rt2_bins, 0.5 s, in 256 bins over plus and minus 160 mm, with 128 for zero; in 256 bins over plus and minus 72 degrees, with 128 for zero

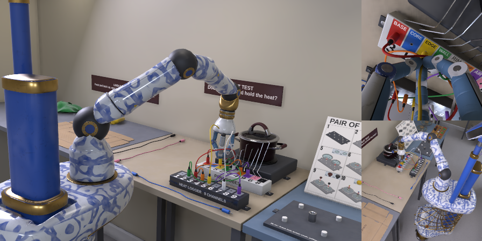R 527 -239 92, -8 7 -99, -17 -98 -5, 2, tips 0 -8 147, 9 5 146, -8 4 147. Base. Camera -822 -814 590, 84 48 -24, 50 -87 4

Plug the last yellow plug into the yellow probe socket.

0 126 125 112 122 121 128 255 128 126 129 135 133 133 127 127 128 128 128 128
